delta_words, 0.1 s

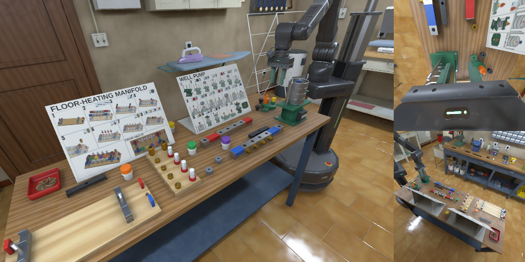R 392 300 938, 1 100 0, -63 0 78, 40. Base. Camera 1297, -2 52 85, 100 4 0

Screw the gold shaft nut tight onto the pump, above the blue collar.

R left 28 down 43 away 2 ccw 2 B500500500
